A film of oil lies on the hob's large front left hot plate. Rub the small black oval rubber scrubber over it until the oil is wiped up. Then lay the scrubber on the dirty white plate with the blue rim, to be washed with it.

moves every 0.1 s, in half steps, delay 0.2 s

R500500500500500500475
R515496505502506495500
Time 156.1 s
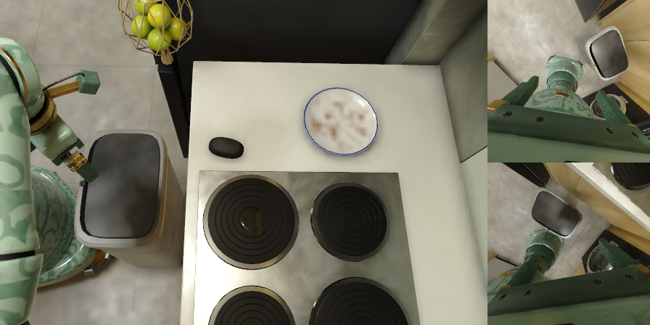C569 R430651308500600501572500430110e433616238 L364649366500600501572501430110e323580423

R538492516504518488500
R556490525504526482500
R563490526505528479500
R563488526506530476500
R565488526506530476500 L497498499
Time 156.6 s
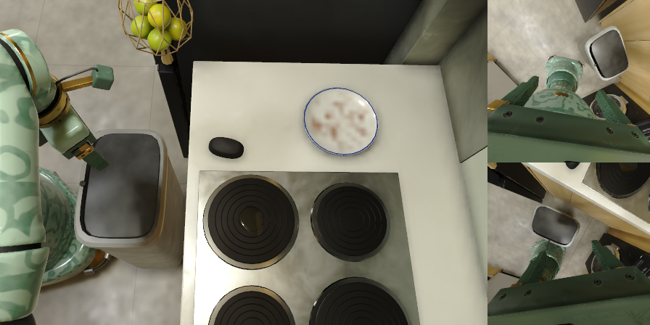C569 R439650312510599502561496421085e434614240 L364649366500600501572501430110e323580423

R565488527506530476500
R565488527507530478500
R565486526507530478500
R565486526508530476500
R565486526508530476500
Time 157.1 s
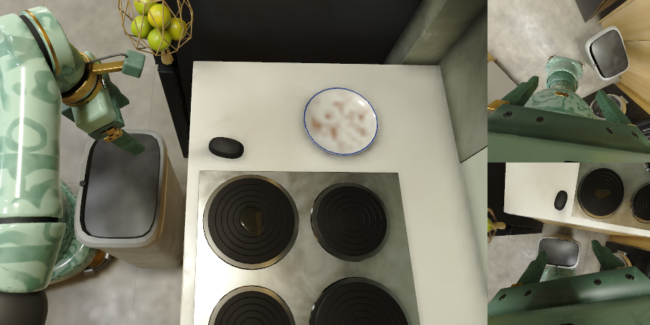C569 R456647319530595502535491407085e437610246 L364649366500600501572501430110e323580423

R564486524506530476500
R564486524506530476500e512478538
R564486524506528476500
R564484524506528476500
R563486522506530476500
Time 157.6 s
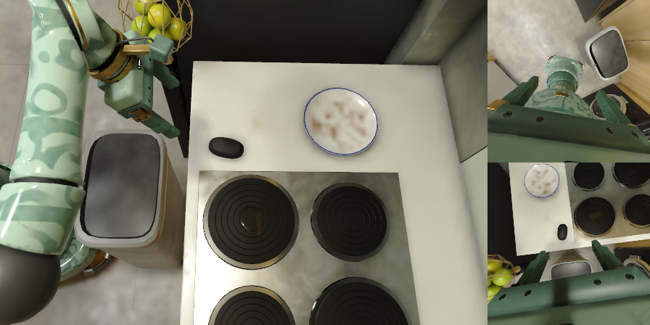C569 R474643326549587497506493400085e441606255 L364649366500600501572501430110e323580423

R559486521507528478500
R552486520506524481500
R534490513503516486500
hold
R502498499
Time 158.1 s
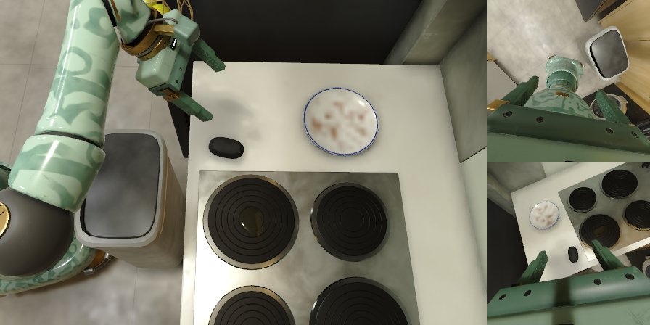C569 R489640332562578488481500402085e444602267 L364649366500600501572501430110e323580423

R499498498499500498500
hold
hold
R500504500 L500504500
R500512500e503518501 L500512500e498498494
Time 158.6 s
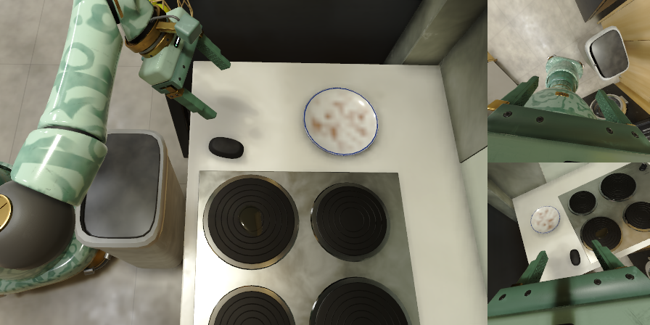C569 R490640333563576487479500402085e444602268 L364649366500600501572501430110e323580423

R500526500e507534502 L500524500e497502492
R500538500e509548501 L501534502e501514496
R501544502501500502500e511552500 L501542502e506522498
R500550500e511554502 L500550500498500501500e508526499
R500546500e509550501 L500548500e508528499
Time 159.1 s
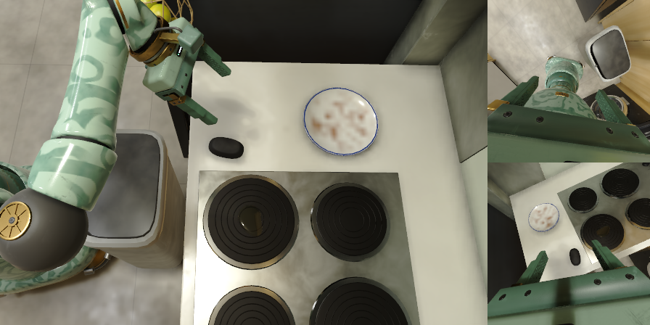C569 R490647333563577487479500402085e445608268 L364655366500600500572501431110e323582422

R500544500e510550503 L498542501e509530501
R500538500e510546503 L498536501e509528501
R500534500e507540502 L499532498e509526501
R498534501e508540504 L497534499e509528501
R498532501498500501500e508540504 L498532501e507526502
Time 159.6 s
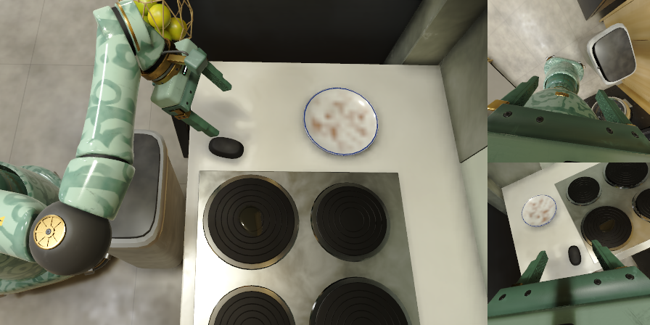C569 R491659333562577487479500402085e448622268 L364667366499600500572500431110e325589422

R500532500e507538502 L501534502e508528504
R499532498e508540499 L503536501499500503500e511534507
R499538498e508546499 L504544505497500503500e516546514
R500538500e509546501 L506544506497500503500e516548515
R498538501e509546501 L506546506497500503500e517552517
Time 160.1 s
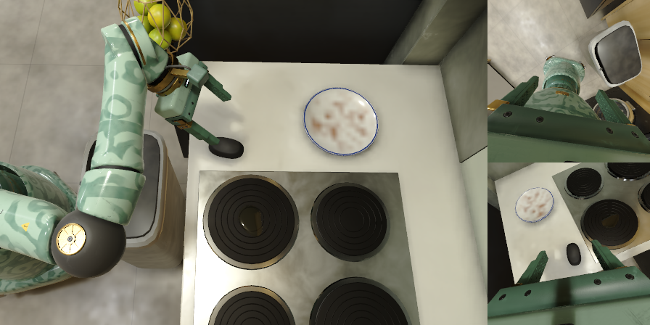C569 R491668333562577486479499402085e450633269 L365677366498600499572501431110e328597423

R497538499e509548501 L507550508495500504500e518558521
R499540498e509550501 L507554508495500504500e521558522
R500534500e509542501 L506546506495500504500e517550517
R499536498e508544499 L506548506496500506500e519552518
R497536499e508546499 L505548509496500506500e518556521
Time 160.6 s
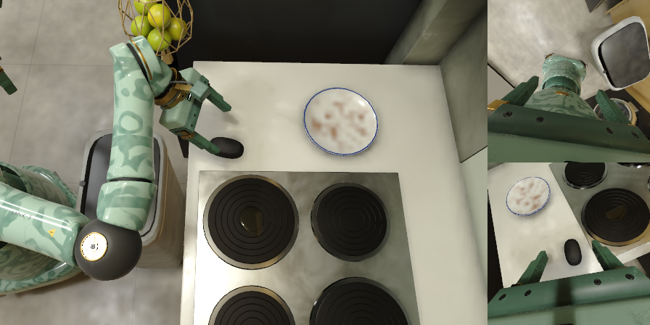C569 R491679333562577486480499402085e453646269 L367691369495600495572500431110e333612428

R498532501502500499500e509546501 L507544508497500503500e516552520
R497522499e508542499 L504532505498500501500e512542515
R497510497e505528502 L501518502498500501500
R497498497
hold
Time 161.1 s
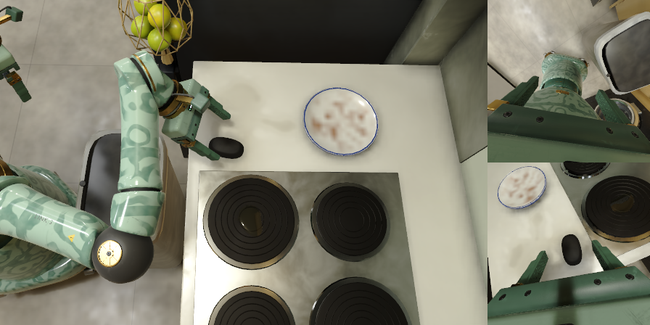C569 R490688333563577487480500402085e455658269 L368702371491599492572501431110e337625433

hold
hold
R500502500
R502506499
R509522497499500498500
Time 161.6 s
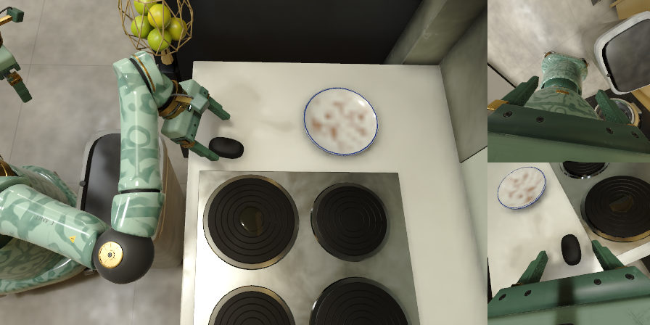C569 R490687332563577487479500402085e455659269 L368702371491599492572500431110e337626434

R515534495
R515536495500498500500
R511530496
R509524497
R507518495
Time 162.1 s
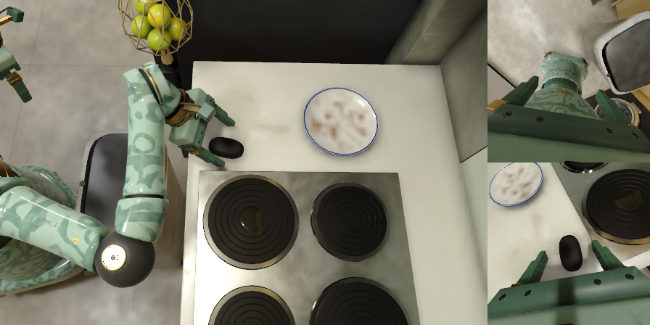C569 R493694332563577487480500402085e455662267 L368702371491599492572500431110e337627434

hold
hold
hold
hold
R500498500500500500460
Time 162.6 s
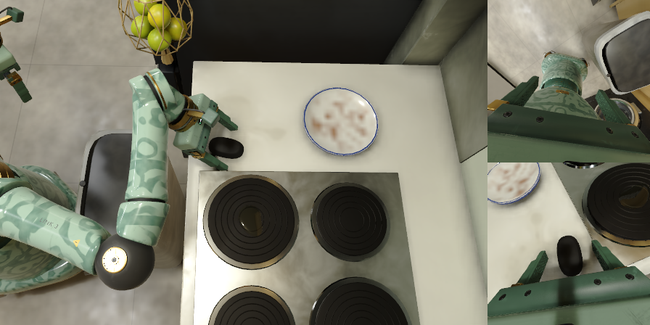C569 R495697331563577487480500402085e455664266 L368702371491599492572500431110e337627434

R500496500500500500460
R498496501500500500460
R498498501500500500460
R497498499500500500490
R499500498500500500490
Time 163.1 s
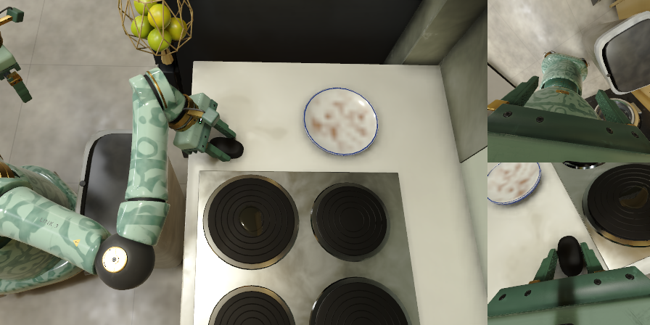C569 R495697331563577487480500402044e455664267 L368702371491599492572500431110e337627434

R499500498499500498490
R500498500500500500490
R498498501500500500500
hold
hold
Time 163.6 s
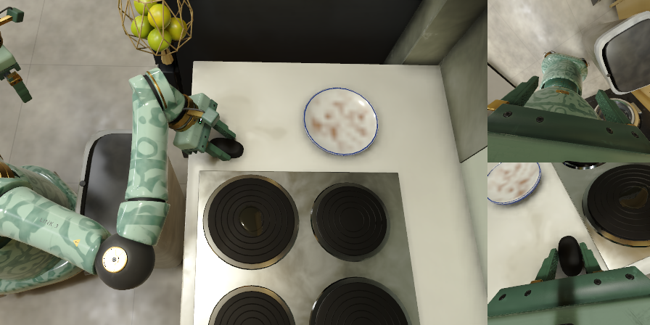C569 R495697331563577487480500402042e455664266 L368702371491599492572500431110e337627434

hold
hold
hold
R499498498
hold
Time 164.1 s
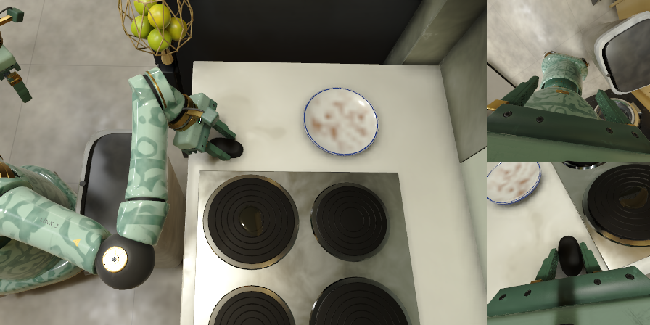C569 R495697331563576487480500402042e455664267 L368702371491599492572500431110e337627434

hold
hold
R500476494500496500500
R504454482500494500500
R513448459500492500500
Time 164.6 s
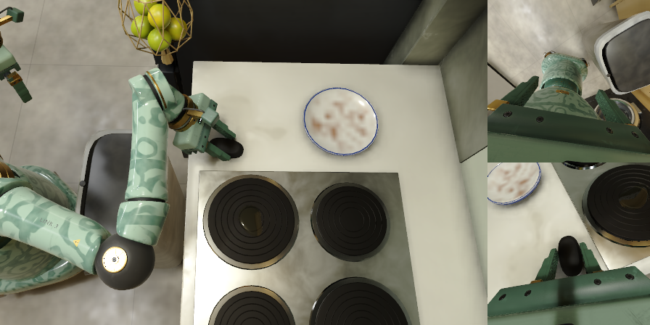C569 R495697331563576487481500402042e455664266 L368702371491599492572500431110e337627434

R522456437500490500500
R528474420500488500500
R529492411500488500500
R530502406500488500500
R530504406500490500500
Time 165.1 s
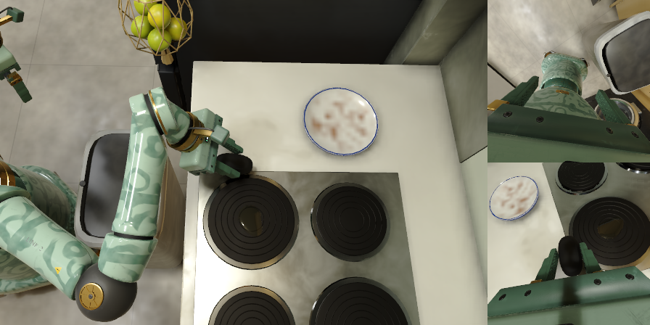C569 R500686316564577493490500400042e448665255 L368702371491599492572500431110e337627434

R527506416500490500500
R523510428500490500500e460522461
R516516450500492500500e472522474
R510522469500494500500
R503522484500496500500
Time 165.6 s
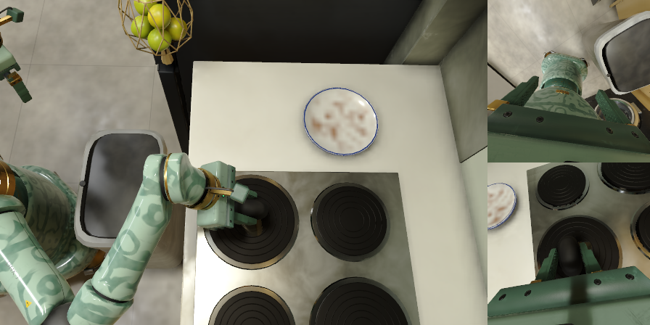C569 R508688294564577500500500400042e435671239 L368702371491599492572500431110e337627434

R500518494
R498512501500498500500
R498504501
hold
R500504500
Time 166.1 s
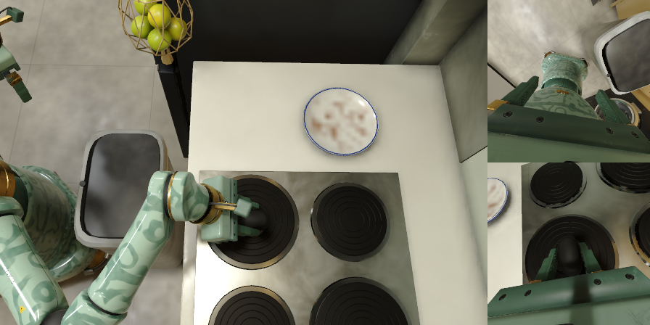C569 R509693291565576502503500400042e431674236 L368702371491599492572500431110e337627434

hold
R499504509
R496504512
R490504495
R488504472
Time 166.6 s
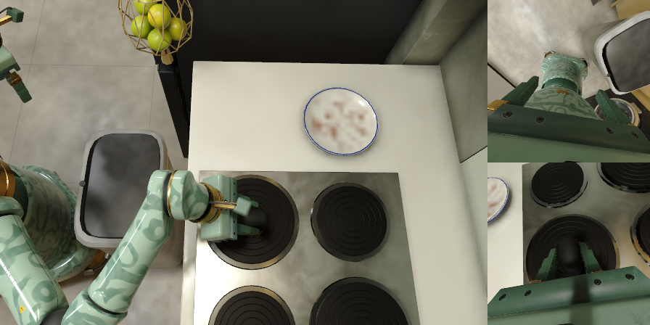C569 R508693292565576502503500400042e431673236 L368702371491599492572500430110e337627434

R501504457
R521504463
R530504495 L502500499
R530504530
R515504558
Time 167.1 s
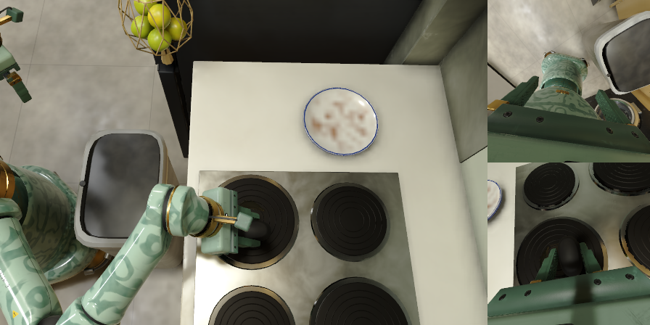C569 R510693286565576502503500400042e428675234 L368702371491599492572500431110e337627434

R495504570
R474504552
R461504521
R460504478e475516477
R470504445e456526467
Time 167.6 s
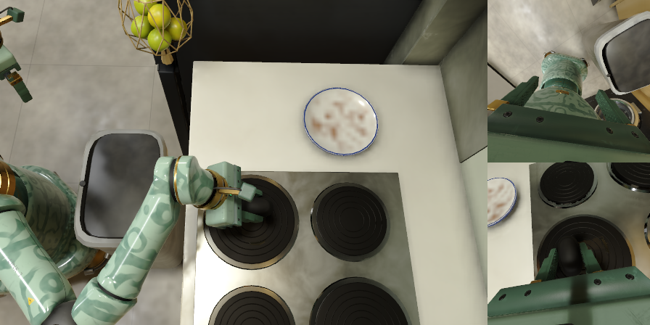C569 R509693298565576502503500400042e435671240 L368702371491599492572500431110e337627434

R493504428e454524468
R517504428e469518479
R538504452
R550504486
R547504530
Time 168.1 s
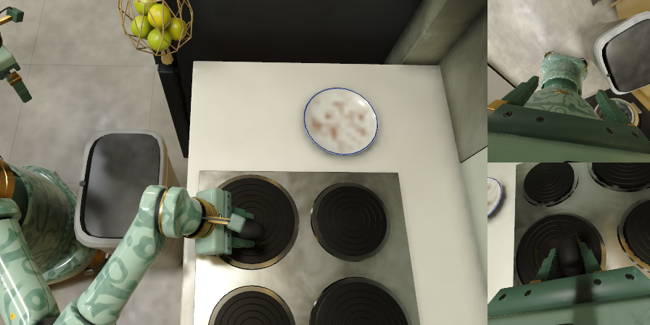C569 R507693284565576503503501400042e426676233 L368702371491599492572500431110e337627434

R534504564
R508504582
R482504581
R456504554
R440502522
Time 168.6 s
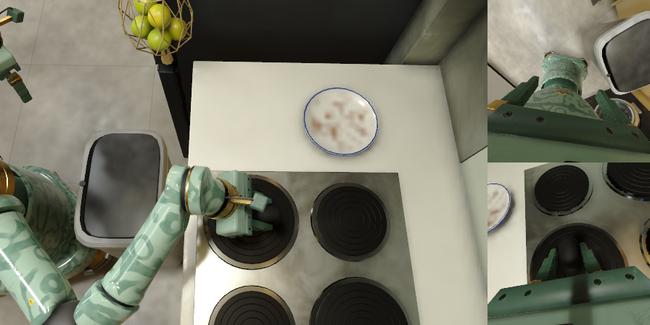C569 R515693296565576502502500400042e435672240 L368702371491599492572500430110e337627434

R442502476e468518471
R455502440e449530459
R481504418
R509504412
R537504427
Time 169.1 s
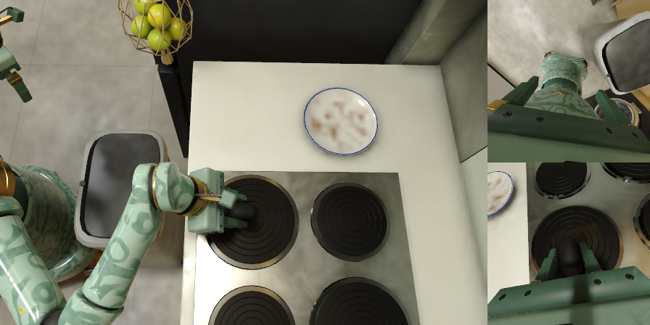C569 R502693293565576503503501400042e430674236 L368702371491599492572500431110e337627434

R558504454
R566504495e540488524
R564504536e555480535
R544504574e561474546
R516504596
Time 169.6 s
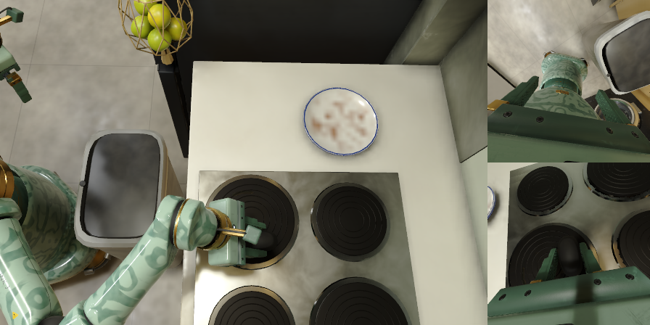C569 R514693282564577502503501400042e427676234 L368702370491599492572500430110e337627434

R484504597
R455504582
R435504545
R427502503
R434502458e455524459
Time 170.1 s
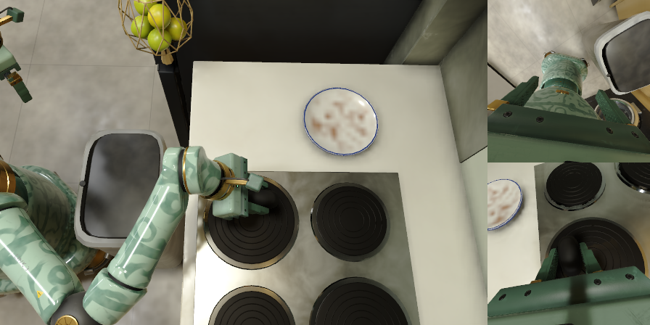C569 R511693304565576502503500400042e439671243 L368702371491599492572500431110e337627434

R449502425e437534450
R479502406e432538454
R509504401e447530466
R542504417e473520491
R564504443e509504507
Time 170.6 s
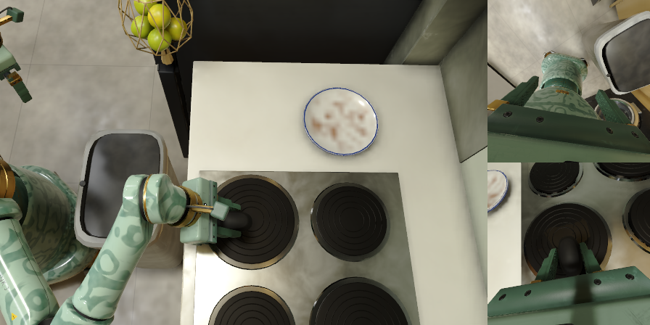C569 R500693288565576503503501400042e426677233 L368702371491599492572500431110e337627434

R577504485
R580504526
R562504565
R537504584
R518504562
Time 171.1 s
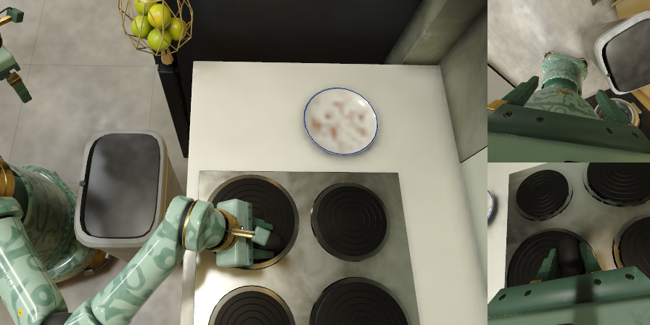C569 R517693282564577502503500400042e429677235 L368702370491599492572500430110e337627434

hold
R500504506500500500500
hold
hold
R511484519
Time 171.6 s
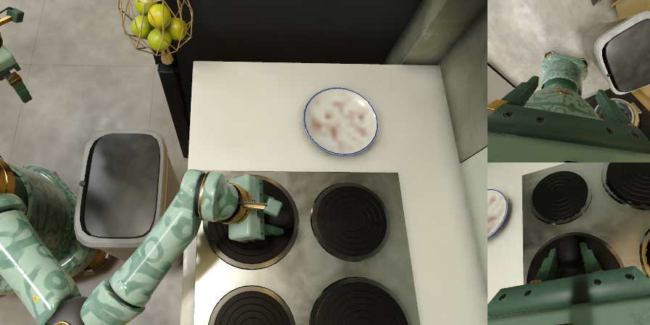C569 R521693292565576502503500400042e437672241 L368702370491599492572500431110e337627434

R522464537
R536454557
R545458573
R555476587
R559490592e552462585
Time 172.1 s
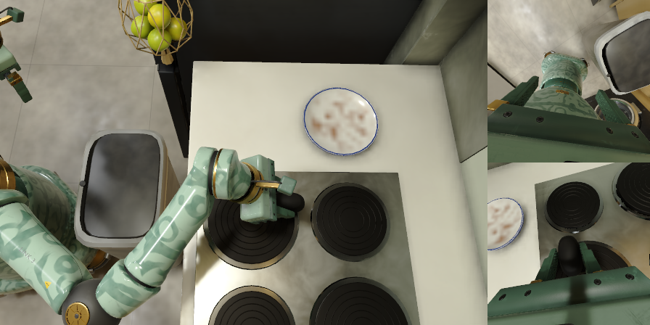C569 R526686301564577502503500400042e443668248 L368702371491599492572500431110e337627434

R559498593e543466591
R559498593e537470597
R559502593e536476610
R559502592e528482618
R557500588
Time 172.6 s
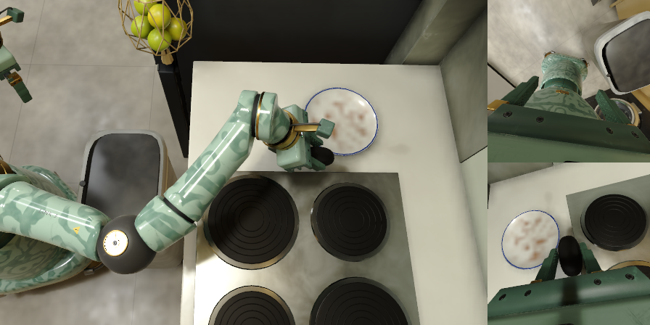C569 R542685326563577502503500400042e456659272 L369702371491599492572501431110e337627434

R553498581
R540498564
R528500547499500496500
R515498524
R505498509
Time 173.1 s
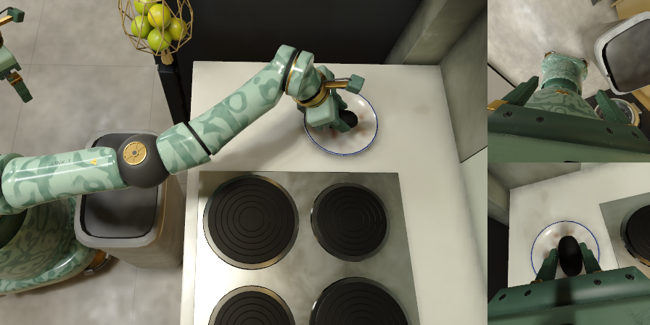C569 R556685346563577502503500400042e460656306 L369702371491599492572501431110e337627434

hold
hold
R499518503
R498536505
R499542503
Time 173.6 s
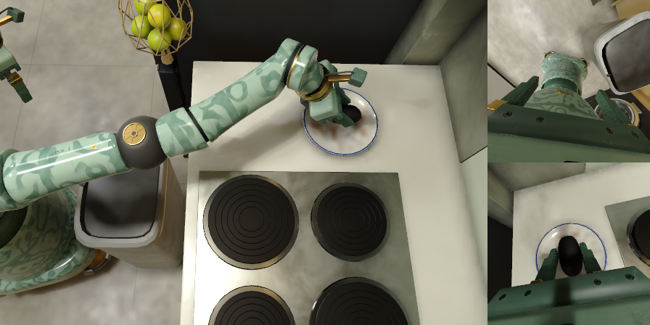C569 R557686349564577502503500400042e459656315 L369702371491599492572500431110e337627434

R499534503502500499500
R497526503
R499518503
R498508501
hold
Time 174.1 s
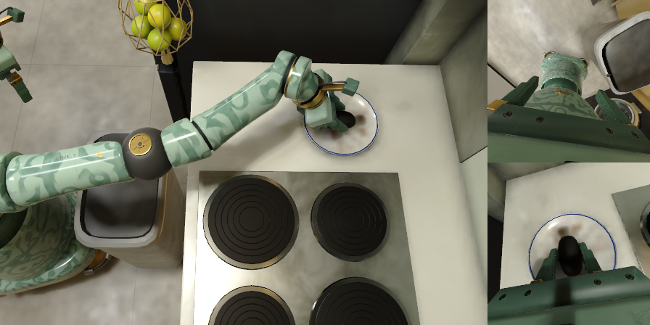C569 R557696350564576502503500400042e460661311 L369702371491599492572500431110e337627434

hold
hold
R498496501500500500525
R498492501
R491480499
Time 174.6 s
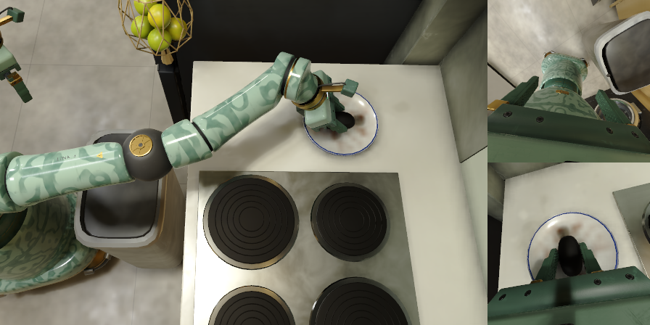C569 R557696350565576502503500400042e460661311 L369702371491599492572500431110e337627434

R482466498
R471446498
R465434498e500464466
R461428497e496460465
R461428497
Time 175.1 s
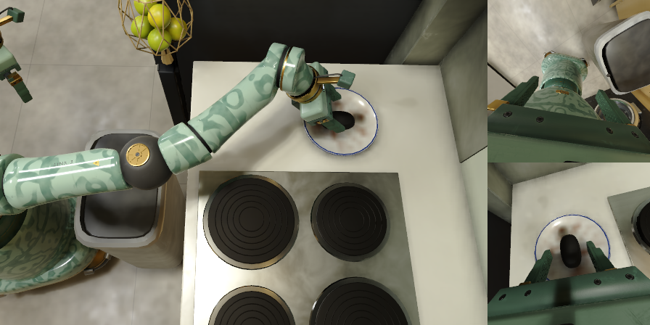C569 R553687350565576502503500400067e460658306 L369702371491599492572500431110e337627434

R466438500
R476452498
R487474498
hold
hold
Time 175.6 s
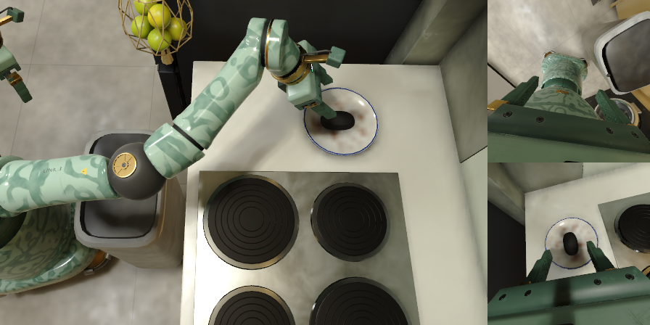C569 R544672350565576502503500400067e459650300 L369702371491599492572500431110e337627434

hold
hold
hold
hold
hold
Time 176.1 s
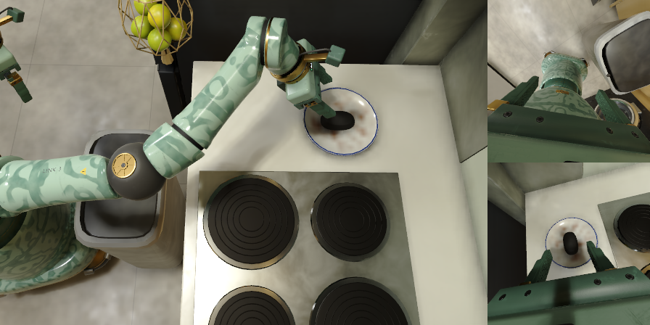C569 R544672350565576502503500400067e459650299 L369702371491599492572500431110e337627434

hold
hold
hold
hold
hold
